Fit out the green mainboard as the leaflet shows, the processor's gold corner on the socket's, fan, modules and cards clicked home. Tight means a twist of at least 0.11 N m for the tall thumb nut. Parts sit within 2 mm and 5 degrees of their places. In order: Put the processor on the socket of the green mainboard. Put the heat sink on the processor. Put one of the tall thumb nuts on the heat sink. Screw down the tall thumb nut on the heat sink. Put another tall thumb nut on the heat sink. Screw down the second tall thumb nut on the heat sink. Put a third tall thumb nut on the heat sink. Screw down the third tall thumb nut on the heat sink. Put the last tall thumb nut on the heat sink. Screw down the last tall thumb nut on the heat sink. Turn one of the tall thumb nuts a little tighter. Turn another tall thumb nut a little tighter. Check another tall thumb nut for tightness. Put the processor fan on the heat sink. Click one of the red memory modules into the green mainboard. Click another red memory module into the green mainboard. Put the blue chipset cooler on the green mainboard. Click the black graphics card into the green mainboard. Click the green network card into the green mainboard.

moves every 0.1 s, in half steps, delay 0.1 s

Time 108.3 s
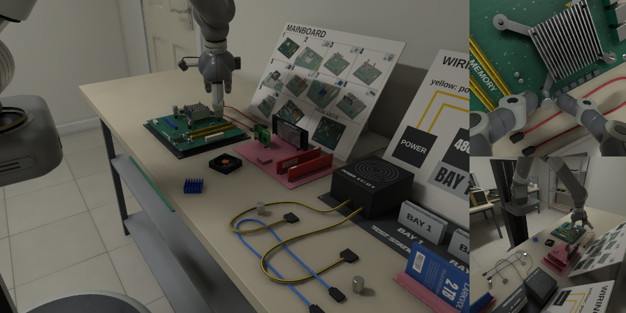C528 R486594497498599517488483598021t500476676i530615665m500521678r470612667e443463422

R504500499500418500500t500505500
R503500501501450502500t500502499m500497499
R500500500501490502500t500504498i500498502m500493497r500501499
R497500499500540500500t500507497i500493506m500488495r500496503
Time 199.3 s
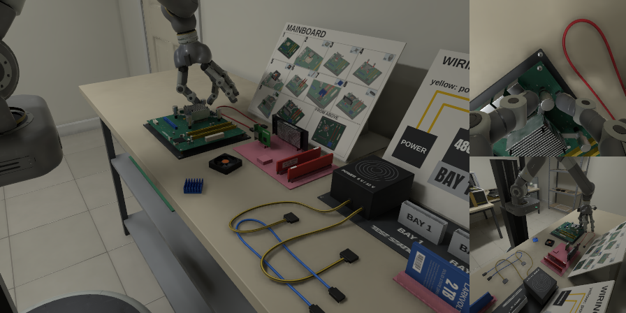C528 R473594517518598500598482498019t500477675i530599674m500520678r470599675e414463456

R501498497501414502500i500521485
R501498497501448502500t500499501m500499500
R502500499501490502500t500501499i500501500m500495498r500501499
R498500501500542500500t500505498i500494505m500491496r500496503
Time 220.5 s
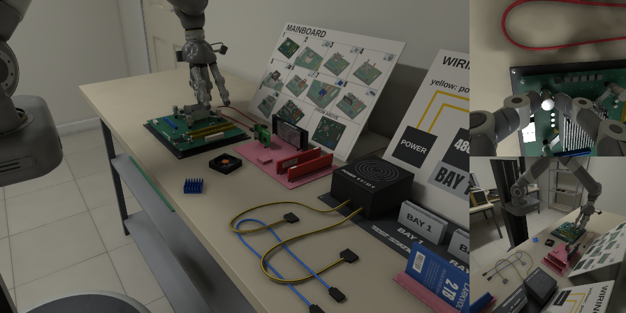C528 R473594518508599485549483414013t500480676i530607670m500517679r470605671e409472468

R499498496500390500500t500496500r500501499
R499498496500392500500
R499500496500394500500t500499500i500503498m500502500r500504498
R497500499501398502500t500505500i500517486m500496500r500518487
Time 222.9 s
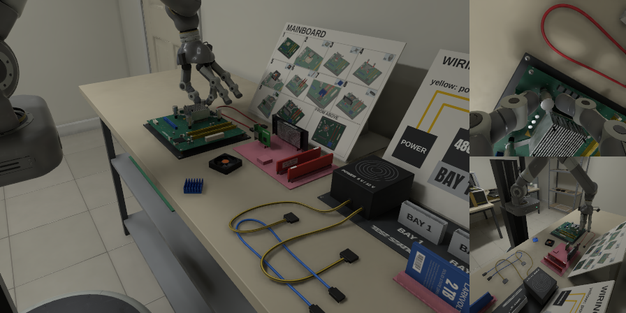C528 R473594517516599493590483461018t500478675i530611667m500519677r470609668e411466462

R499498498502398499500t500504501i500514490m500497501r500515489
R501500497502402499500
R501500497501418502500m500496501
R501500497501452502500t500501499m500498499r500504497
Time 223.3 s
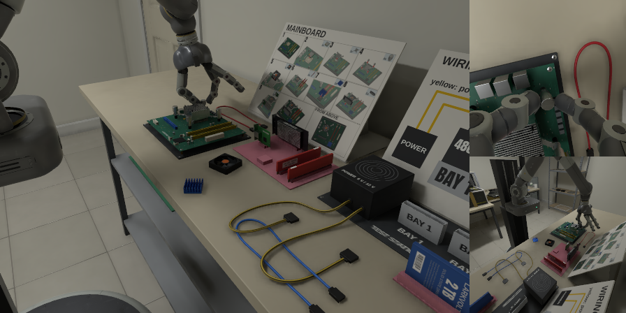C528 R473594517517598507591482538015t500479676i530623659m500518678r470621660e418461452

R502498499500496500500t500503498i500498501m500494497r500499501
R500500500500546500500t500506497i500494505m500491496r500495504
R499500503501584502500i500491507m500492497r500493506
R499500503500598500500t500507498i500492506m500491497r500492506
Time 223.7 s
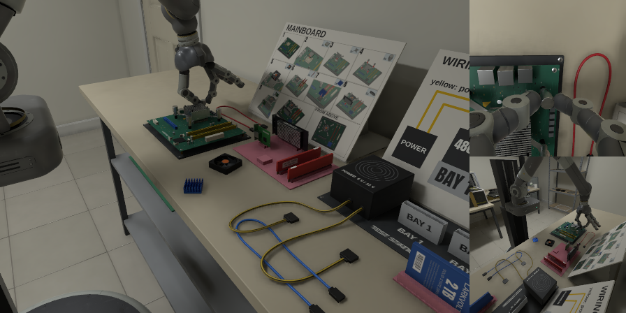C528 R473594517516598508589482543012t500480675i530619662m500516677r470623658e419461451

R499500504500604500500i500494504r500492506
R499500504500608500500r500492506
R502500506499610498500i500501500r500492505
R503500503497610499500r500492505
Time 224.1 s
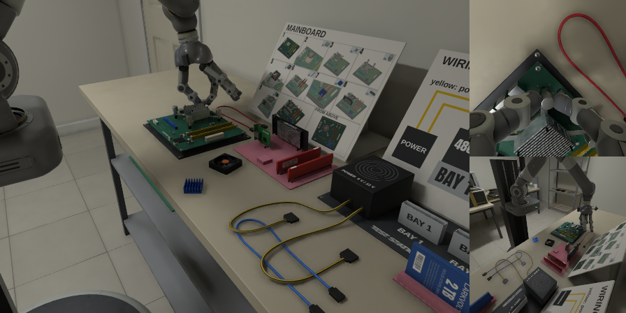C528 R473594517516599495593484467011t500481675i530606672m500516678r470613665e411465461

R503500503499606498500i500503498r500492505
R503500501500570500500i500500499r500493504
R502500499500526500500i500497502r500493504
Rr500493504
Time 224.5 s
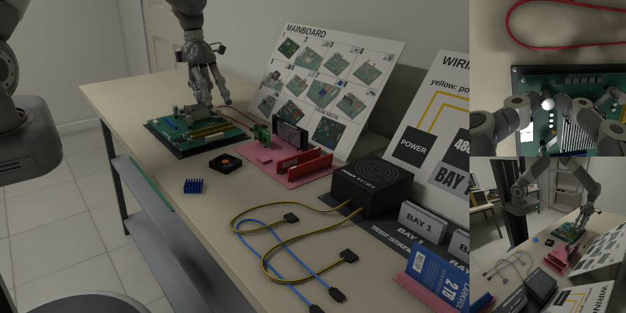C528 R473594518508599485547483413011t500481675i530608670m500516678r470604671e408472469

Ri500494503r500494503
Ri500498501r500494503
hold
Rt500503499i500501500m500495498r500499501
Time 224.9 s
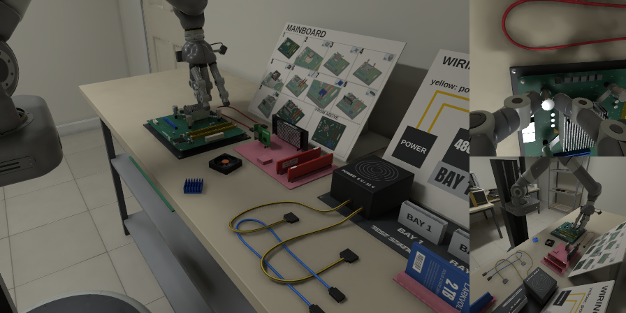C528 R473594518508599485546483413011t500481675i530602673m500516678r470596675e408472469

Rt500501500m500499500r500502499
Rt500499500m500501500
Rt500497500m500503500r500502499
Rt500496500m500504500
R500500500t500496500m500504500
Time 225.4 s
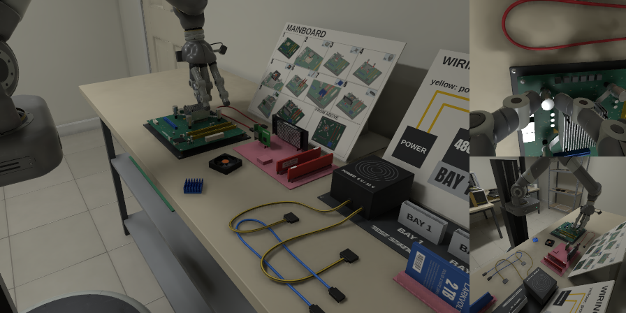C528 R473594518508599485546483413014t500480676i530603673m500517678r470597675e408472469

hold
Ri500508495m500503500r500511494
Rt500499500i500508494r500517490
Rt500499500i500516489r500516490
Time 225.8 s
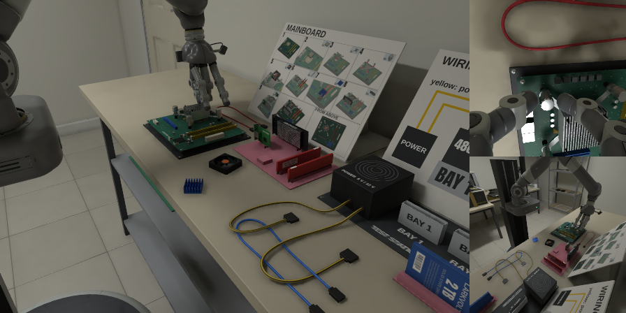C528 R473594517508598485546483413022t500476676i530604673m500521678r470600674e408472469

R499500498501486502500r500515490
R499500498506452504500i500511491r500512491
R501500497508424505500i500505496
R501498497506414504500i500505496r500504496
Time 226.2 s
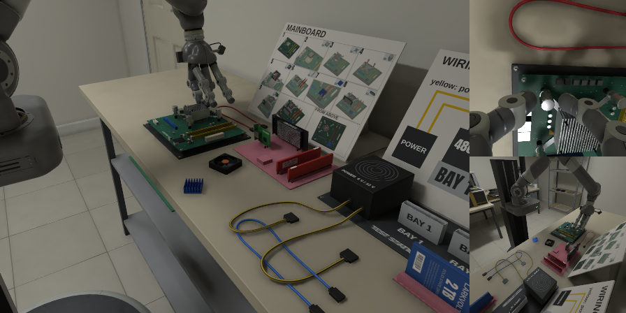C528 R473594517509599488560485422024t500475676i530617664m500523678r470621661e409470467

R499500498501412502500i500504496
R497502499500414500500i500505496r500503497
R499500498500414500500i500505495r500503497
R499500496500414500500t500499500r500503497
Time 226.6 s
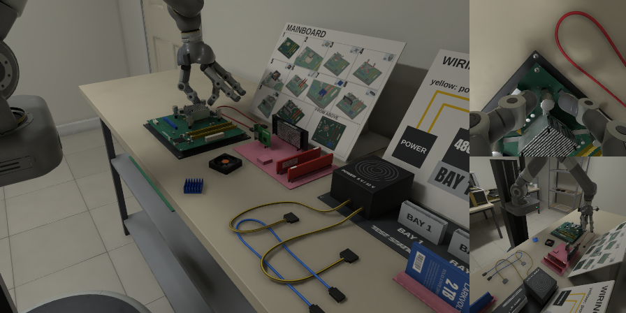C528 R473594517512599497596487477024t500476676i530620661m500523678r470621660e414465459

R501500497500414500500i500502498r500503497
R501500497500414500500i500505496r500503497
R502500499501428502500t500504500i500505496m500495500r500505496
R500500500501462502500
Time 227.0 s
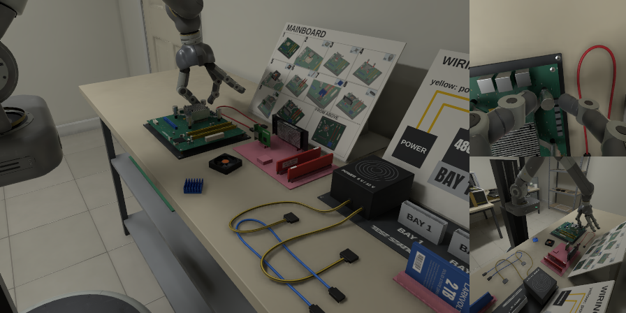C528 R473594517512599505589487543024t500475676i530621660m500523678r470620661e420462452

R500500500m500495500
Rt500504500m500495500
Rt500504500m500495500
Rt500504500m500495500
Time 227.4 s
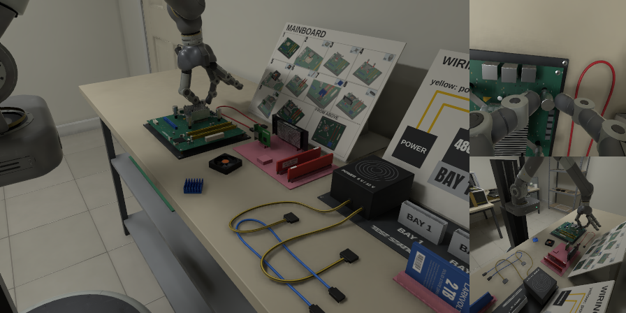C528 R473594517510599507581488558015t500479676i530624658m500517678r470623659e423462450

Rt500507497i500500499m500488495r500501499
Rt500518492i500497503m500472486r500497502
Rt500527486i500493505m500459474r500494505
Rt500527486i500492506m500459474r500492507
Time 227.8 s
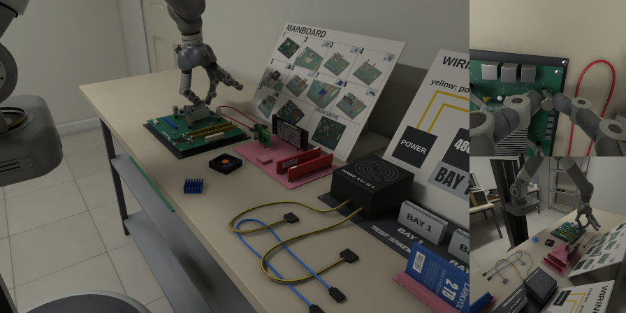C528 R473594517510599507581488557010t500481675i530620661m500515678r470620662e423462450

Rt500528486i500492506m500458474r500493505
Ri500492505r500495504
R500498500500508500500i500492505r500495503
R500498500500526500500i500492505r500494504
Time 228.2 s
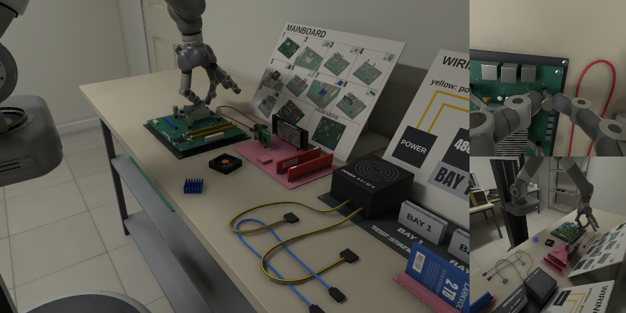C528 R473594517510599507582488557009t500482675i530610668m500514677r470611668e423462450

R500498500500542500500i500492505
R500498500499546498500i500492505r500495503e486502514
R500498500499548498500
R500498500500548500500
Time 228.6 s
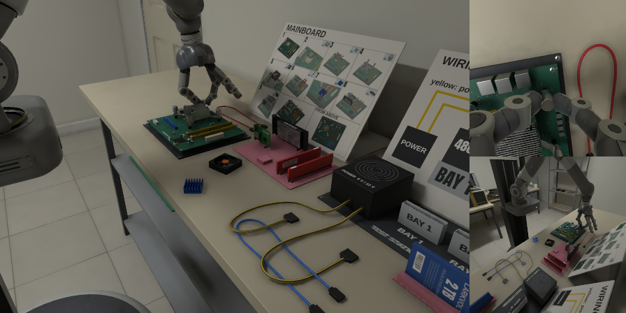C528 R473594517512599504595488529009t500482675i530601674m500514677r470605672e420463452

R500498500500548500500i500498501r500498501
R500498500500546500500
R500498500500546500500
R500498500500548500500i500499500r500498501
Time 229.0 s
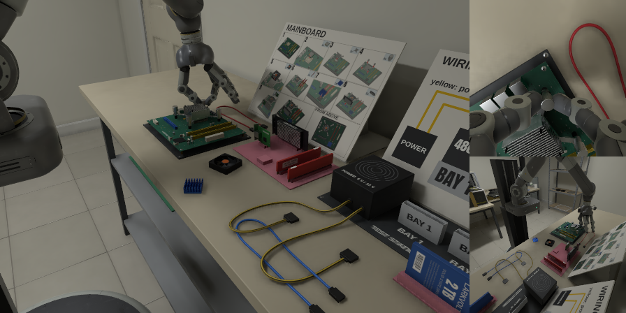C528 R473594517512599499599488492008t500482675i530599675m500514677r470602673e417464456

R500498500499548498500
R500498500499546498500
R500498500500540500500i500498501r500498501
R500498500500520500500
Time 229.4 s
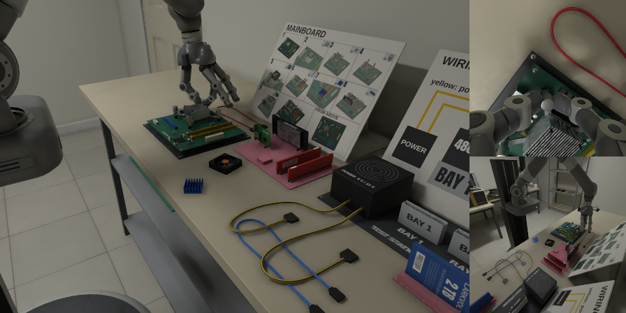C528 R473594517511599495590488458008t500482675i530597675m500514677r470601674e414466460

hold
hold
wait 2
R500496500500502500500
hold
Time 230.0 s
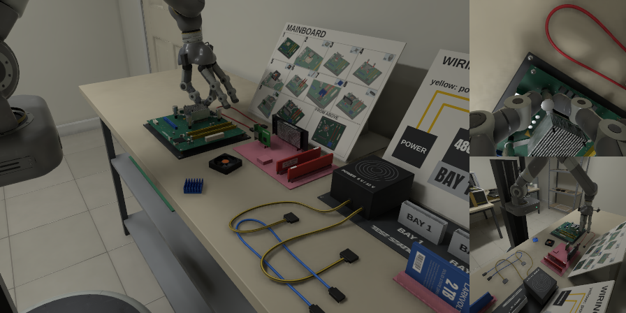C528 R473594517511599494588488453008t500482675i530596676m500514677r470600675e413466461

hold
Rt500517493i500499500m500473487r500499500
Rt500503499i500499500m500495498r500499500
Rt500499500i500501500m500501500r500501500
Rt500498500i500501500m500502500r500501500
Rt500497499m500503499
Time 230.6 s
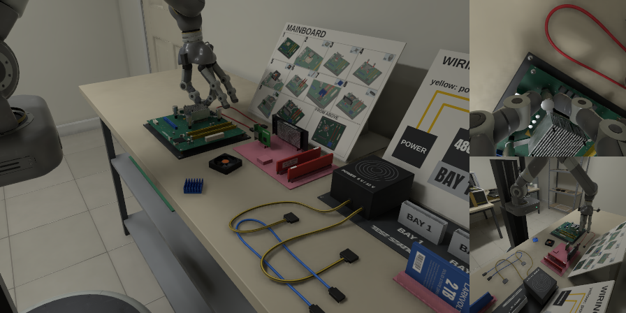C528 R473594517511599494587488453012t500481675i530595676m500516678r470599675e413466461

Rt500495500i500505497m500506500r500504498
Rt500493500i500515491m500507500r500513492
Rt500496501i500517490r500518488
Ri500516490m500502500r500515489
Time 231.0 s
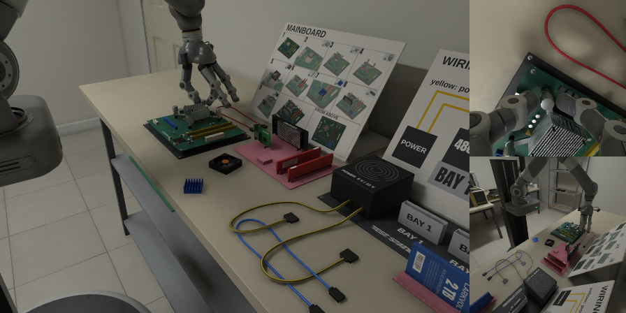C528 R473594517511599494587488453021t500476675i530601674m500521678r470604673e413466461

Ri500515489r500513490
R500500500500484500500i500512491r500508493
R499500498500446500500r500506495
R501500497500416500500i500504496r500502498
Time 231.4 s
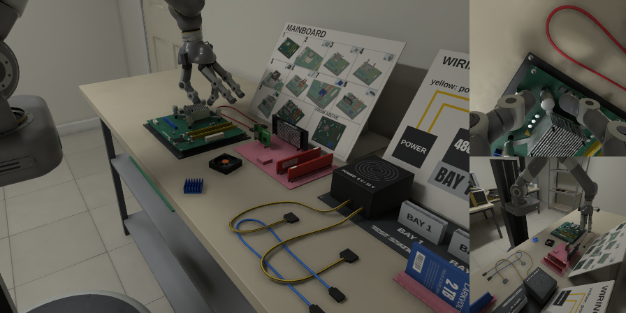C528 R473594517511599495590488457026t500474676i530620661m500523678r470622659e413466461

R501500497500406500500r500504496
R499500498500406500500i500501499r500503497
R499500498501408502500
R501498497501422502500t500505500m500495500
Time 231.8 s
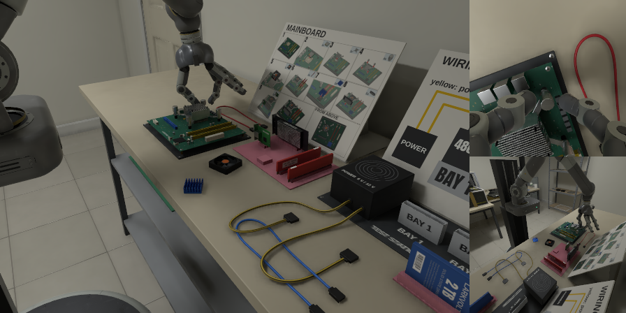C528 R473594517512599503596488525025t500475676i530624657m500523678r470622659e419463454

R502498499500460500500
R500500500500490500500t500505500
Rt500505500m500495500
Rt500505500m500495500
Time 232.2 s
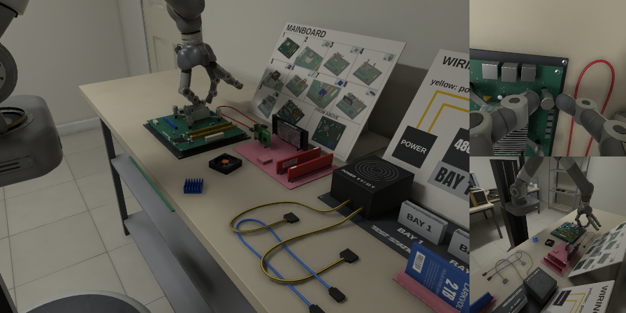C528 R473593517510599507581488558017t500479676i530625657m500519678r470622659e423462449

Rt500501500m500495500
Rt500503499m500496499r500503498
Rt500514494i500495504m500479490r500499500
Rt500525488i500493506m500465480r500496503
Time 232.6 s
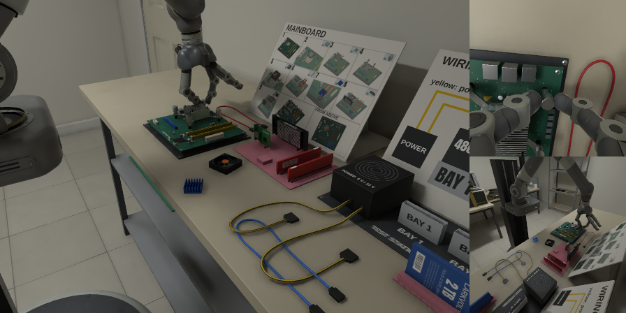C528 R473593517510599507581488558013t500480676i530625657m500516679r470622659e423462449

Rt500529485i500493506m500458474r500492506
Ri500492506m500459475r500492506
Rt500528486i500492506r500492506
R500498500502508499500i500492506r500492505
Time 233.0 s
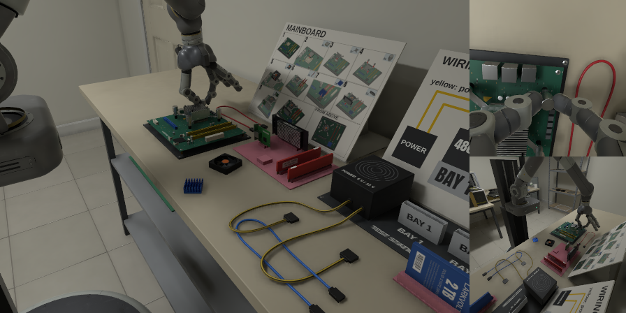C528 R473594517510599507581488557009t500483675i530617663m500514677r470616664e423462449

R500498500502526499500i500492505r500492505
R500498500500542500500i500492505r500492505
R501498502500548500500i500492505r500492505
R501498502500548500500i500492505r500492505
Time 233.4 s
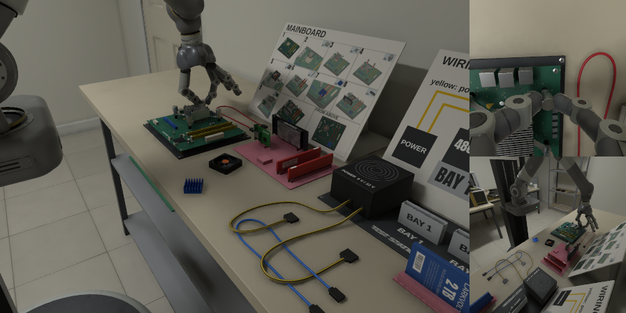C528 R473594517511599505590488542009t500483675i530607670m500515677r470607670e421462451

R500498500500548500500i500493504r500491504
R500498500500548500500
R501498502499548498500i500498501r500495502
R501498502499548498500
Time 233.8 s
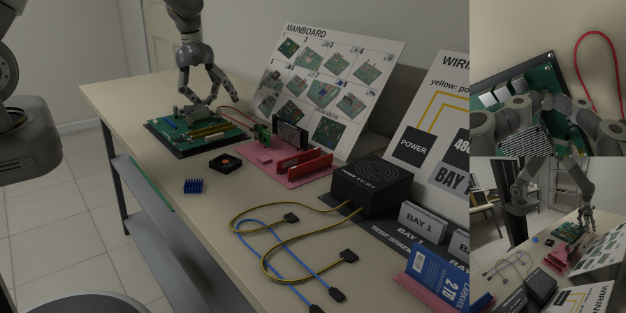C528 R473594517512599501599488506009t500483675i530599675m500515677r470597675e417463455

R501498502500546500500
R501498502500546500500
R503498501500548500500
R502498499499540498500
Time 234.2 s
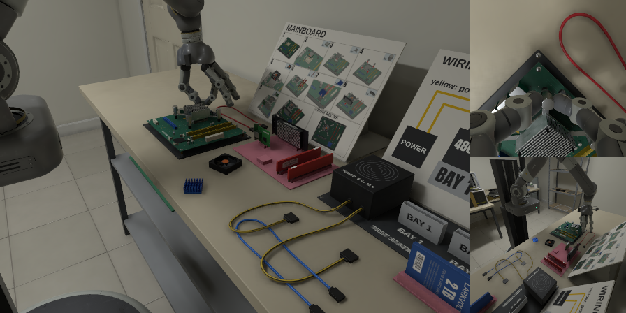C528 R473594517511599496595488470008t500483675i530599675m500515677r470595676e414465460

R502498499499522498500
hold
hold
Rt500517492i500499500m500473487
